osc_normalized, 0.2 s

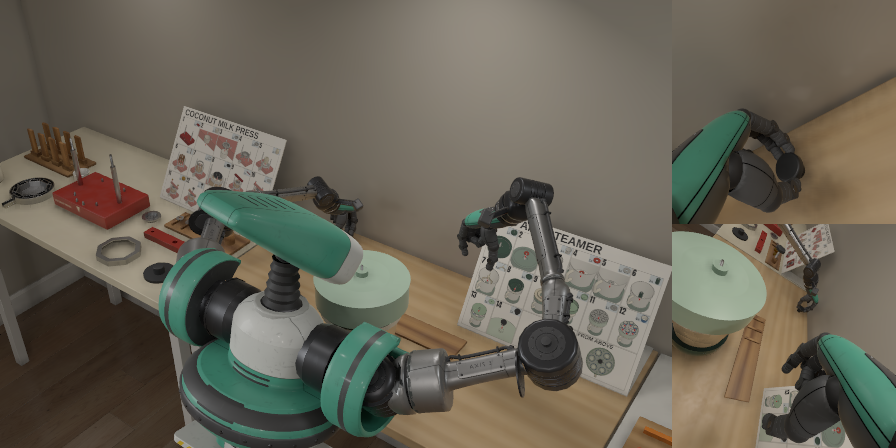R 476 -194 312, -1 -1 -100, 27 96 -1, 35, tips 15 12 125, 15 81 126, 6 44 74, -10 40 66, -21 39 60. L 730 337 30, 0 -1 -100, -99 -14 0, 28, tips 15 -25 124, 24 -67 126, 7 -68 125, -10 -40 58, -21 -40 53. Base. Camera -738 -750 1234, 67 51 -54, 60 -80 -2

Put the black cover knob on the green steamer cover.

[0.000, 0.000, 0.000, 0.000, 0.000, 0.000, 0.28, 0.000, 0.000, 0.000, 0.000, 0.000, 0.000, 0.000, 0.000, 0.000, 0.000, 0.000, 0.000, 0.000, 0.000, 0.000, -0.011, -0.010, 0.084, 0.000, 0.001, 0.007, 0.73, 0.005, -0.009, -0.002, 0.000, 0.000, 0.000, -0.005, 0.007, -0.006, 0.000, 0.000, 0.000, -0.001, -0.004, -0.009, 0.000, 0.000, 0.000]
